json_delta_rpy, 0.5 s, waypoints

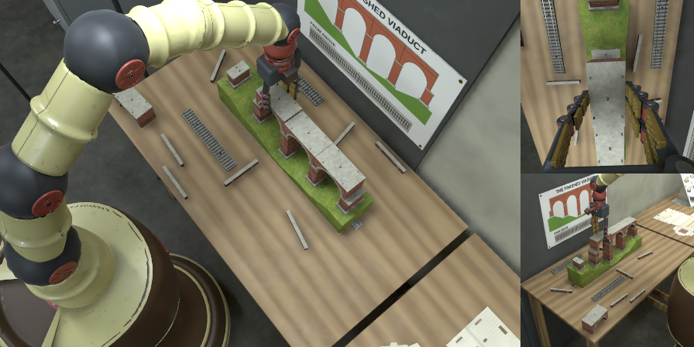R 641 61 214, 0 0 -100, 100 -1 0, 57. Base. Camera 223 -429 1298, 22 31 -93, 78 -63 -3

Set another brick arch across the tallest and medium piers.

{"arm": {"position": {"x": 0.4, "y": -0.1, "z": -9.6}, "rotation": {"roll": 0.2, "pitch": -0.1, "yaw": 0.3}, "grip": 0.36}, "base": {"forward": 0.1, "left": 0.3, "turn_left": 0.1}}
